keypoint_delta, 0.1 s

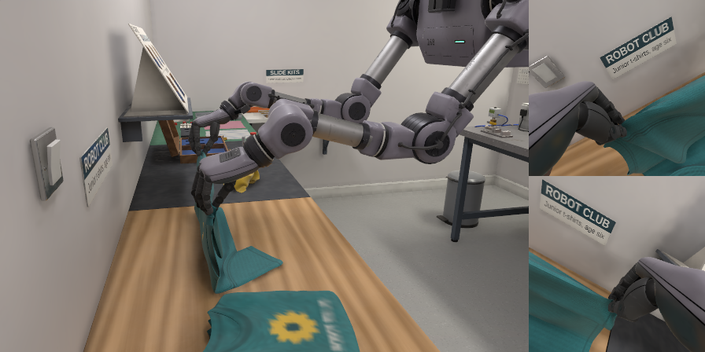R -191 304 1190, -22 95 -22, -95 -26 -18, 0, tips 14 37 124, 21 52 126, 5 52 126, -11 47 122, -28 49 109. L -113 304 771, -29 95 13, 95 27 17, 1, tips 15 -35 125, 21 -52 126, 5 -52 126, -11 -48 122, -28 -49 109. Base. Camera 501, 0 31 95, 100 1 0

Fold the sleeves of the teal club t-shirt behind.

R503507501498500500498500500t504531484i499481491m500489494r500501500 L504507501496499497504501498t504464483i498520491m500511494r501501500 B500500500
